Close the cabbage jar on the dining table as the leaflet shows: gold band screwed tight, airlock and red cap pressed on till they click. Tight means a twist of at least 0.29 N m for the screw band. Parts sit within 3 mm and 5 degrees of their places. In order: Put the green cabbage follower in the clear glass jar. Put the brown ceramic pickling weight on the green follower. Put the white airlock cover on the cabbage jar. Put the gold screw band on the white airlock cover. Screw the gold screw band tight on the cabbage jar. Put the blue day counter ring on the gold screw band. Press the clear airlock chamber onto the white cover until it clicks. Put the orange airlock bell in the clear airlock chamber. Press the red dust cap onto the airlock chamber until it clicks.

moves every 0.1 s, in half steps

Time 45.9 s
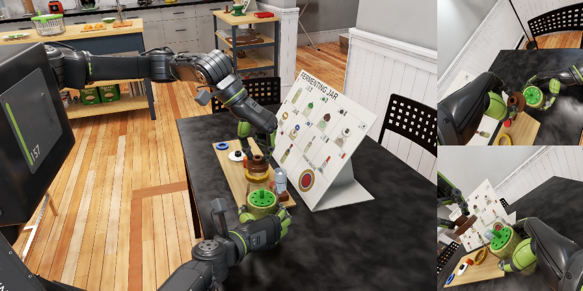C529 R516626397507526596600500493071t515505624i521590625m504591625r487591621l472587609e451596290 L514597405500600500408500539011t515472624i515438625m507455563r490457556l478458551e452561481

L501512436
L499520460
L498518483
hold
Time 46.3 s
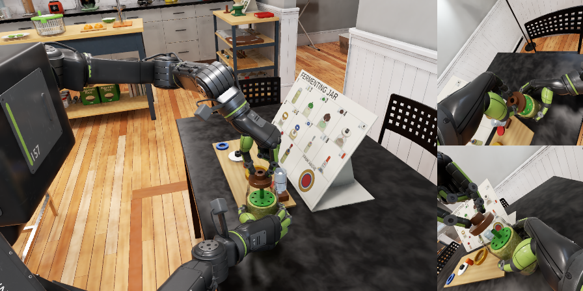C529 R516626397507526596600500493071t515505624i521590625m504591625r487591621l472587609e451596290 L515600398500600500408500539011t515472624i515438625m507455563r490457556l478458551e456564474

L497500500
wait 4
L499498502
hold
L499498502
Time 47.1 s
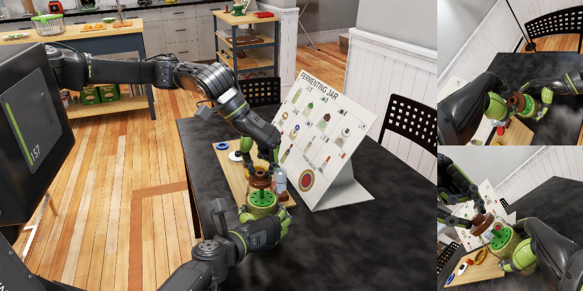C529 R516626397507526596600500493071t515505624i521590625m504591625r487591621l472587609e451596290 L515601398500600499408500539011t515472624i515438625m507455563r490457556l478458551e456564474

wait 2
L497498500
L500502500
L503506500
Rt499513500r501497500 L503508500
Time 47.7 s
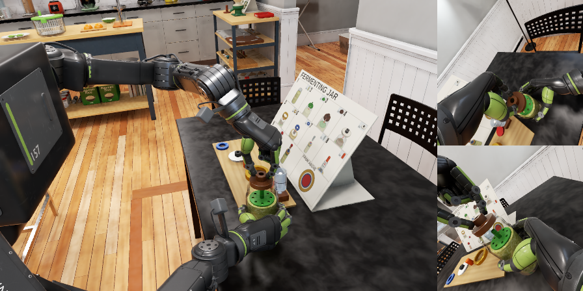C529 R516626397507526596600500493071t515505624i521590625m504591625r487591621l472587609e451596290 L515602398500600499408500539011t515472624i515438625m507455563r490457556l478458551e456565474

L500508500
L497508500
L497508500
L497508500
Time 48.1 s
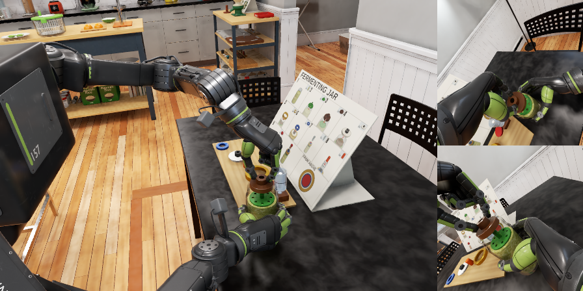C529 R516626397507526596600500493071t515505624i521590625m504590625r488591621l472587609e451596290 L515604398500600499408500539011t515472624i515438625m507455563r490457556l478458551e456566474

L497508500
L498508499
L500508500
L498508499
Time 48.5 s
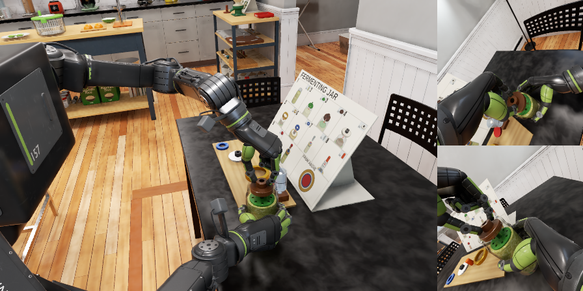C529 R516626397507526596600500493071t515505624i521590625m504590625r488591621l472587609e451596290 L515606398500600499408500539011t515472624i515438625m507455563r490457556l478458551e455567474

L497508500
L497508500
L499508502t502488497i502510497
L499508502
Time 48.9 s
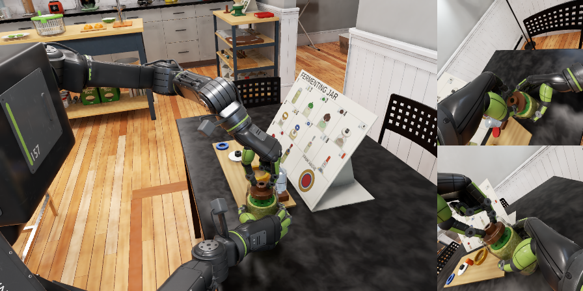C529 R516626397507526596600500493071t515505624i521590625m504590625r488591621l472587609e451596290 L515609398500600499408500539011t515472624i515438625m507455563r490457556l478458551e455568474

L497508500
L497508500
L498508499
L498508499
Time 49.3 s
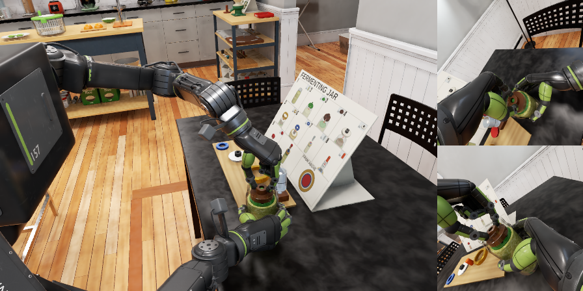C529 R516626397507526596600500493071t515505624i521590625m504590625r488591621l472587609e451596290 L515611398500600499408500539011t516472624i516438625m507455563r490457556l478458551e455570474

L498508499
L497506500e501496498
L497504500
L497498500e500506497
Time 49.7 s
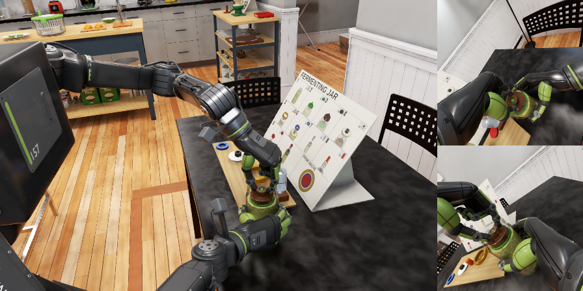C529 R516626397507526596600500493071t515505624i521590625m504590625r488591621l472587609e451595290 L515612398500600499408501539011t516472624i516438625m507455563r490457556l478458551e455569474

hold
hold
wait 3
Rt501513500i500495500 Lt500493499i500506499
L497498500500498500500t500499500i500501500
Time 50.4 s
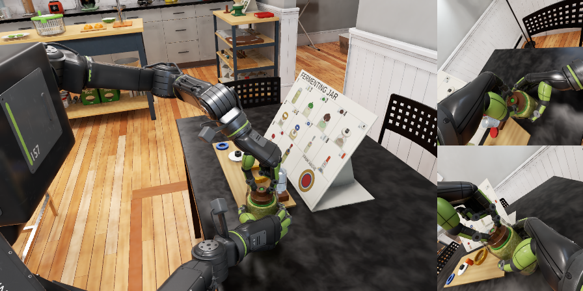C529 R516626397507526596600500493071t515505624i521590625m504590625r488591621l472587609e451595290 L515612398500600499408500539011t516472624i515437626m507455563r490457556l478458551e454570474

L499498502500496500500t500502500i500498500
L499496502500496500500t500503500i500498500
L498484499500500500500
L497468500500504500500
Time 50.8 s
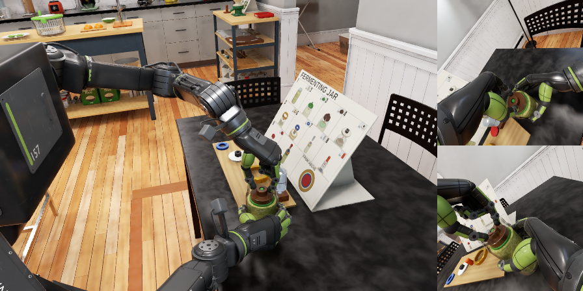C529 R516626397507526596600500493071t515505624i521590625m504590625r488591621l472587609e451596290 L515610398500600499408500538015t516474624i515435626m507455563r490457556l478458551e455570474

L497452503i500497500m500500501r500500501l500500501
L497446513t500503500i500493500m500502504r500500503l500502504
L496454533500498500500t500507500i500491500m499500506r500501503l500501503
L492470556502496501500m499500506r500502507l500501504
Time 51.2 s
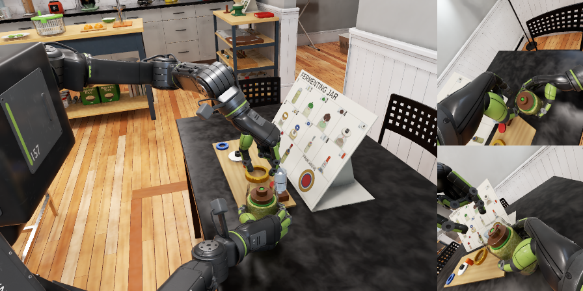C529 R516626397507526596600500493071t515505624i521590625m504590625r488591621l472587609e451596290 L515600403500600500407500538023t515479624i515427626m506456568r490458559l478459554e455565476

L490486578500492500500m500500506l500500503
L488498596500490500500m500501505r500500504l500500503e451490566
L487508603500492500500i500499500r500500502
L488514605500492500500r500500502l501500502
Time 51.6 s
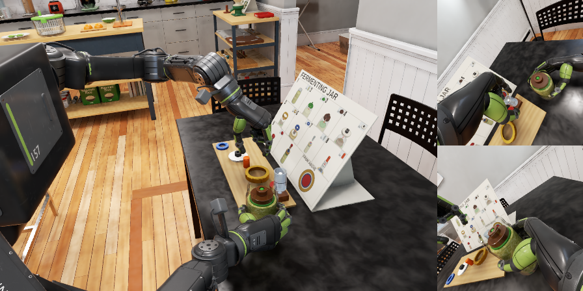C529 R516626397507526596600500493071t515505624i521590625m504590625r488591621l472587609e451596289 L512601424500600500405500532026t515482624i515425626m506457574r490459565l478459557e445563489

L487522603500490500500m500500501l501501502
L488526602502490501500
L488528602502490501500
L488528599500490500500
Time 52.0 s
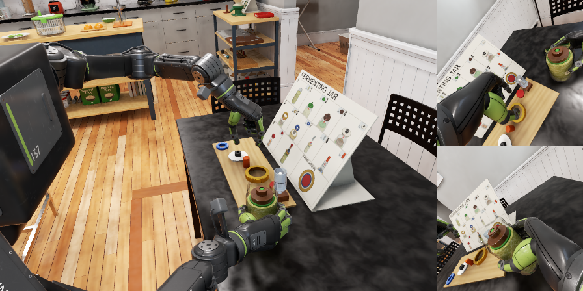C529 R516626397507526596600500493071t515505624i521590625m504590625r488591621l472587609e451596289 L510607446500600500403500525026t515482624i515425626m506457574r490459566l478460559e430563500

L488532599500492500500e441490534
L486536598500492500500e446488528
L488540596501490498500e450492523
L487544593503490500500
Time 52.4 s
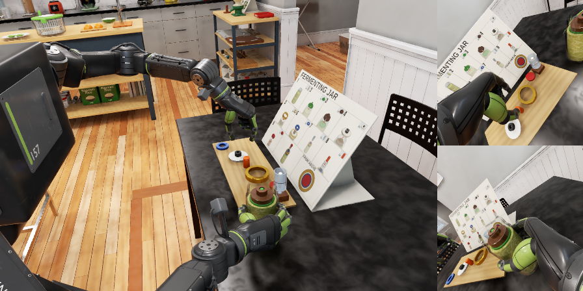C529 R516626397507526596600500493071t515505624i521590625m504590625r488591621l472587609e451596290 L508615467500600500402500518026t515482624i515425626m506457574r490459566l478460559e418561507

L489548595502490501500
L488550589500492500500
L490554575
L490554559501498498500
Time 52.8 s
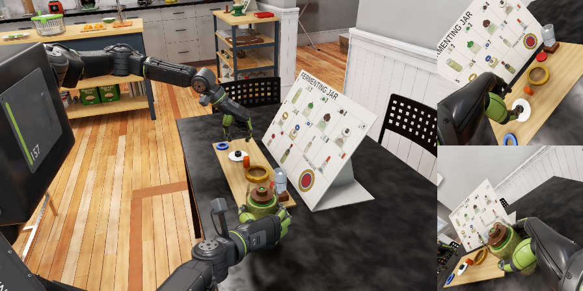C529 R516626397507526596600500493071t515505624i521590625m504590625r488591621l472587609e451596290 L505627486500600500401500514026t515482624i515425626m506457574r490459566l478460559e411562509

L495546537
L497534519
L499518504
L498504499
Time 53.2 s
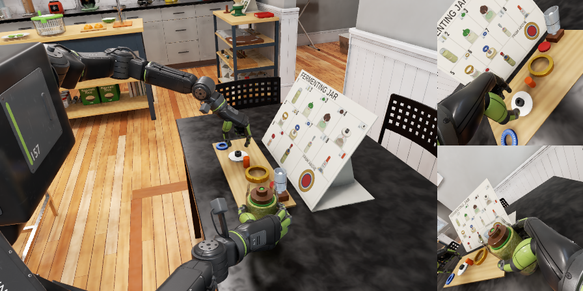C529 R516626397507526596600500493071t515505624i521590625m504590625r488591621l472587609e451596289 L505634490500600500401500513026t515482624i515425626m506457574r490459566l478460559e411564509

hold
L497496497
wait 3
L498496496
hold
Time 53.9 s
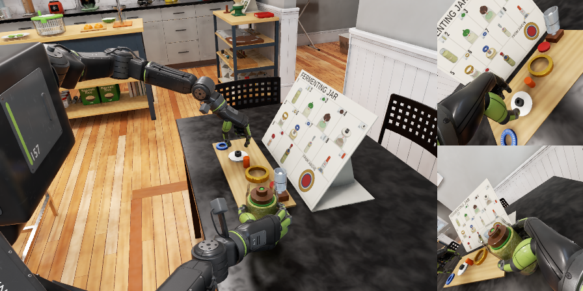C529 R516626397507526596600500493071t515505624i521590625m504590625r488591621l472587609e451596290 L505634489500600500401500513026t515482624i515425626m506457574r490459566l478460559e410564509

hold
hold
L498512499
L497526497499500502500
L497532495
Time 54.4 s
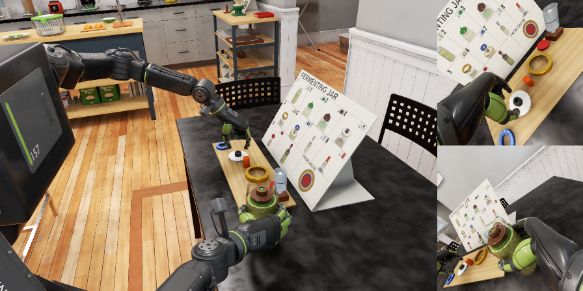C529 R516626397507526596600500493071t515505624i521590625m504590625r488591621l472587609e451596290 L505637489499600500401499513026t515482624i515425626m506457574r490459566l478460559e411565508

L498528496t500495501i500507500
L497518497t500489501i500513500
Rr499498500 L498506499t500488500i500513500
Lt500494500i500507500
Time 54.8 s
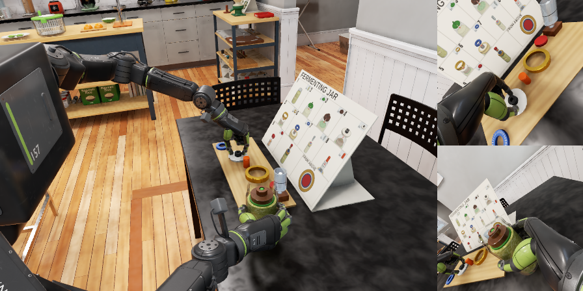C529 R516626397507526596600500493071t515505624i521590625m504590625r488591621l472587609e451596290 L505641489499600500401499513012t515473625i515435626m506457574r490459566l478460559e412567507

Lt500498499i500504499
Lt500495498i501506498m500500499
Lt500490497i501511497m500500497r500500497l500500498
Lt501486496i502513496
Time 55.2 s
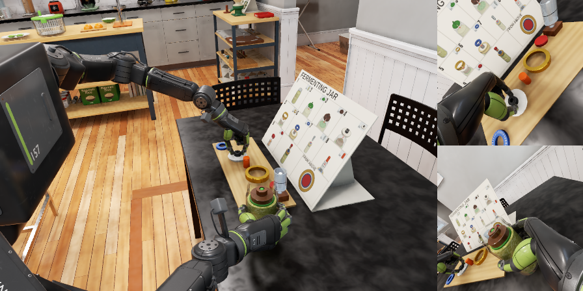C529 R516626397507526596600500493071t515505624i521590625m504590625r487591621l472587609e451596290 L505641489499600500401499513010t515472624i515438625m506457573r490459565l478460559e412567507

Lm500500497r500500497l501499497
L498494499i502513496m500500497r500500497
L497482497m500500497r500500497l501499498
L499466494t501489498i502511497m500500497r500500497l500500498
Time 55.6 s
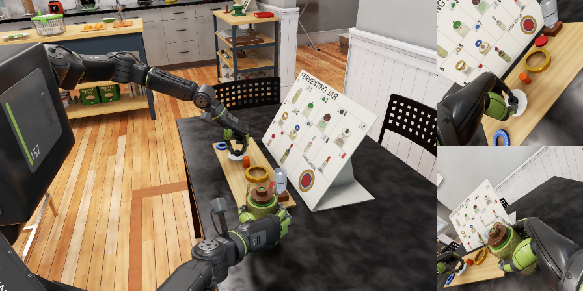C529 R516626397507526596600500493071t515505624i521590625m504590625r487591621l472587609e451596290 L505641489499600500401499513009t516471624i515438625m506456570r490459562l479460556e412567508

L501448483t500493499i501507498m500500497r500500497l500500498
L503436469500502500500t500495499i501506498m500500497l500500498
L504428449500506500500r500499499e507478504
L504428433500508500500
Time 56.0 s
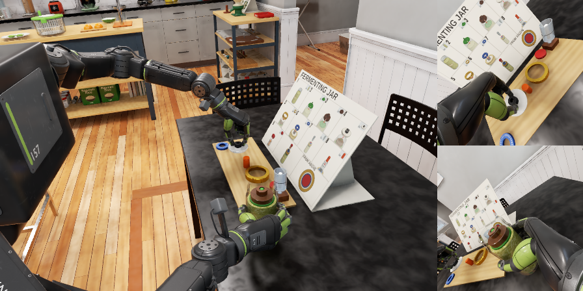C529 R516626397507526596600500493071t515505624i521590625m504590625r487591621l472587609e451596290 L505628483500600500401500515010t515472624i516438625m507456566r490459558l479459553e411563509

L506430421500508500500t500493498
L508438415500508500500t500491498i501507498m500499499r499499499
L509444411500510500500t500490498i501509498l500499499
L509448408500510500500i501510497m500499498r500499498
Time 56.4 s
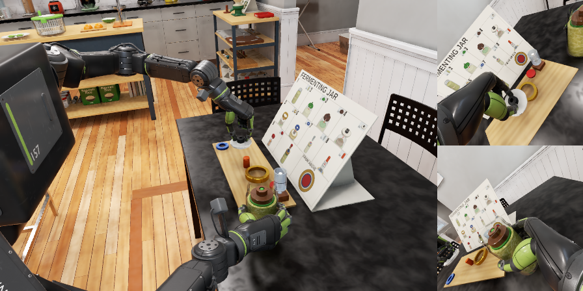C529 R516626397507526596600500493071t515505624i521590625m504590625r487591621l472587609e451596289 L507615465500600500402500522010t515471624i515438625m507455565r490458558l479459552e417562507

L509452408500508500500r500499498l500499499
L508456406500508500500t500493498i501508498
L508460406500510500500t500494499i501506499r499500500e558496471
L508460403500510500500m500501501r500500501l500501501
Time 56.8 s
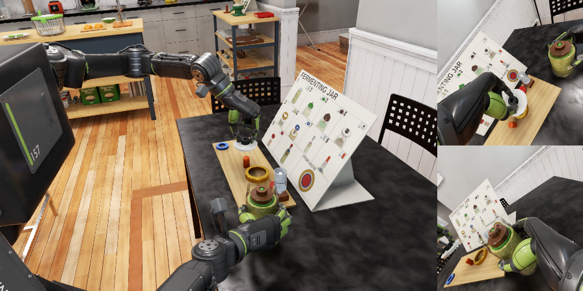C529 R516626397507526596600500493071t515505624i521590625m504590625r487591621l472587609e451596290 L510606445500600500404500528010t515471624i515438626m507455563r490457556l478458551e429562502

L509464401500508500500i501506498m500501502r500500502
L508468400500508500500l501501501
L508472400498510499500
L509476401498510499500
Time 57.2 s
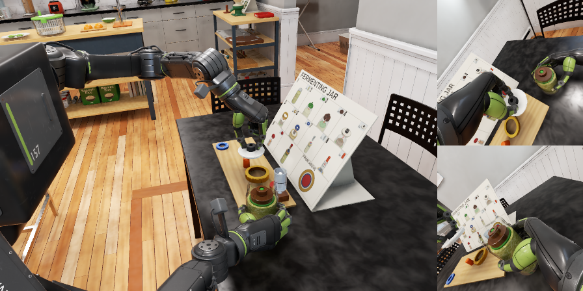C529 R516626397507526596600500493071t515505624i521590625m504590625r487591621l472587609e451596290 L512599424500600500406500534010t515472625i515438625m507456565r490457558l479459553e442563492

L509482401500508500500
L507490404500506500500
L506502414e546502439
L505512434e532502452
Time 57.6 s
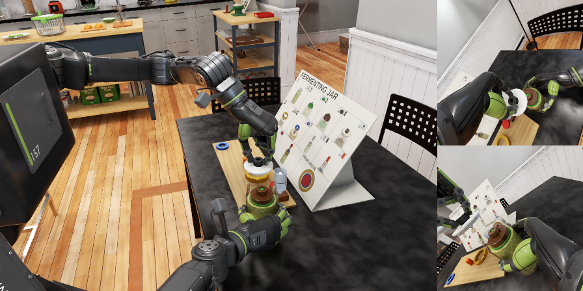C529 R516626397507526596600500493071t515505624i521590625m504590625r487591621l472587609e451596290 L514597404500600500408500539010t515472625i515438625m507456565r490457558l479459553e454563478

L503518459
L498522477
Rt499513500i500494501r501497500 L498516493
hold
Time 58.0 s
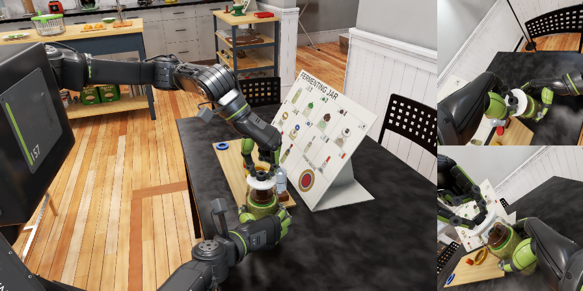C529 R516626397507526596600500493071t515505624i521590625m504590625r487591621l472587609e451596290 L515602398500600500408500538010t515472625i515438625m507456565r490457558l479459553e456565474

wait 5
L499498502
hold
hold
L497498500
hold
L497502500
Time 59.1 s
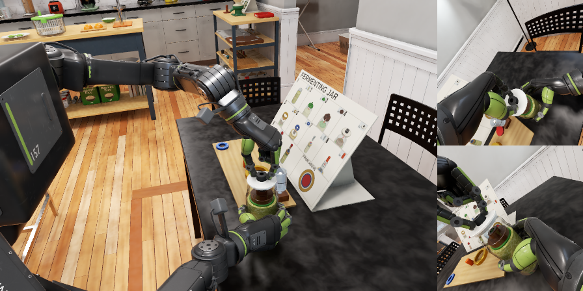C529 R516626397507526596600500493071t515505624i521590626m504590625r488591621l472587609e451596290 L515602398500600500408500538010t515472625i515438625m507456565r490457558l479459553e456565474

L497506500
L497506500
L499506502
L499506502
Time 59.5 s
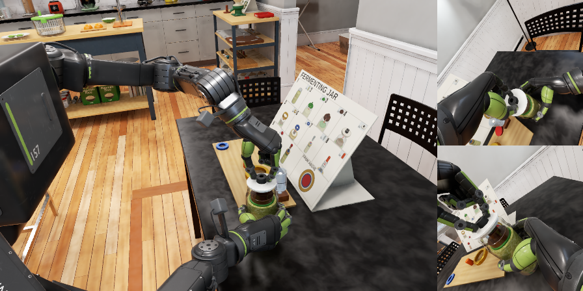C529 R516626397507526596600500493071t515505624i521590626m504590625r488591621l472587609e451596290 L515604398500600500408500539010t515472625i515438625m507456565r490457558l479459553e456566474

L497506500
L497506500
Rt501513500m500496500 L497506500
L497506500
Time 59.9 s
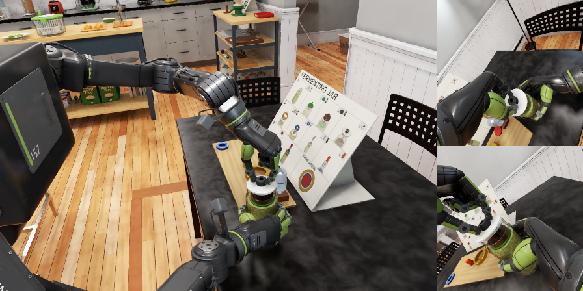C529 R516626397507526596600500493071t515505624i521590626m504591625r488591621l472587609e451596290 L515606398500600500408500539010t515472625i515438625m507456565r490457558l479459553e456567474

L498506499
L500506500
hold
L497498500t501492498i501507499r500501500
Li501508498
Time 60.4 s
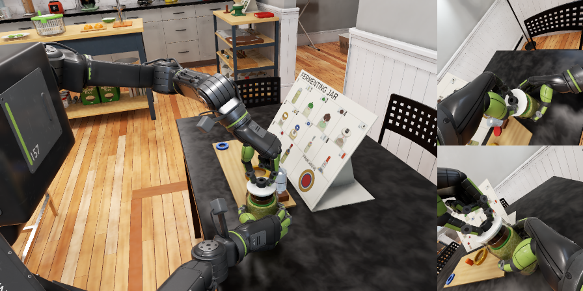C529 R516626397507526596600500493071t515505624i521590626m504591625r488591621l472587609e451596290 L515606398500600500408500539010t515471625i515438626m507456565r490458558l479459553e455568474

Lm500499499r500500499
Ll500499499
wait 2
Li501507498
L497498500501498498500t500497499i500503499
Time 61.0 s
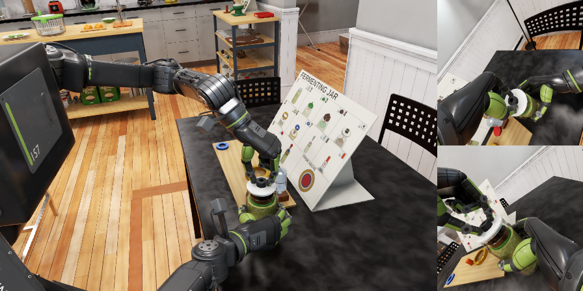C529 R516626397507526596600500493071t515505624i521590626m504591625r488591621l472587609e451596290 L515606398500600500408500539010t516471625i515438626m507455564r490458557l478458552e455568474

L497498500501496498500t500501500i500499500
L497496500500496500500t500503500i500498500
L497484500500500500500t500504500i500496500
L499468502500504500500t500507500i500492500m500501503r500500502l500501501
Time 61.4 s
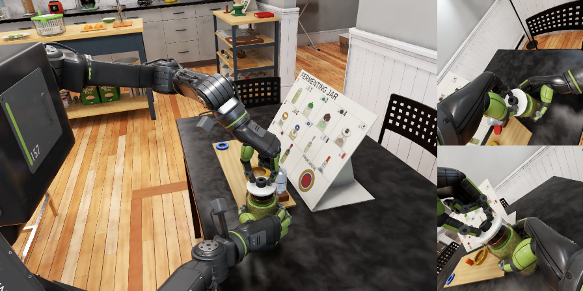C529 R516626397507526596600500493071t515505624i521590626m504591625r488591621l472587609e451596290 L515605398500600500407500537014t515474625i515435626m507455564r490458557l478458552e456567474

L501452508500500500500t500504500m500501505r500500504l501503503
L502448520500494500500t500503500i500495500m500499504l501503504
L499458538500488500500t500512500i500486500m499500506r500500504l500501505
L501474558500482500500t500524500i500476500r500500502
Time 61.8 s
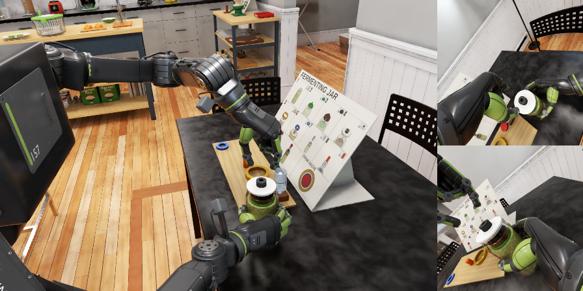C529 R516626397507526596600500493071t515505624i521590626m504591625r488591621l472587609e451596290 L515596402501600500406501533026t515481625i515425626m507455570r490458562l479461556e455563476

L503496578500478500500t500531498i500469498m500501504r500500502l500499503
L505514590500474500500r500500502l501500502
L503530596500472500500e459506546
L503538593500472500500r500501501e459506544
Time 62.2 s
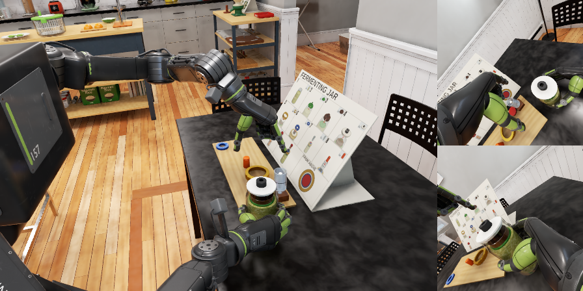C529 R516626397507526596600500492071t515505624i521590626m504591625r488591621l472587609e451596290 L516597418501600500402501518069t515510623i515395624m506456574r490458564l479461559e448563486

L504548592502470501500
L505552588502470501500r500501501
L505556585500470500500r500501501
L503560581500472500500
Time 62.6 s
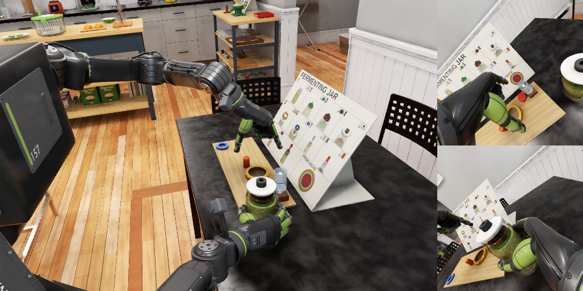C529 R516626397507526596600500492071t515505624i521590626m504591625r488591621l472587609e451596290 L518610440500600500400500493072t515512623i515394624m506456574r490459566l479461559e439567493

L503566578500472500500
L502570572501472498500
L503568559501480498500
L501564545500490500500e486514504
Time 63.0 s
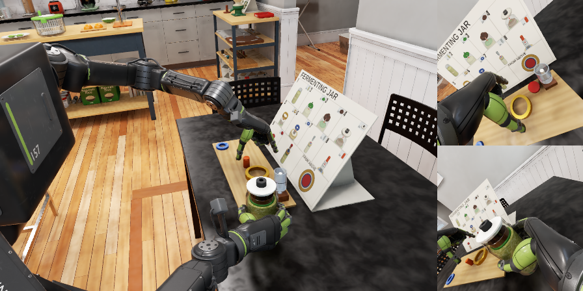C529 R516626397507526596600500492071t515505624i521590626m504591625r488591621l472587609e451596290 L519625456500600500403500474072t515512623i515394624m506456574r490460566l479461559e433572496

L498552527
L498536512
L499518504
L498504499
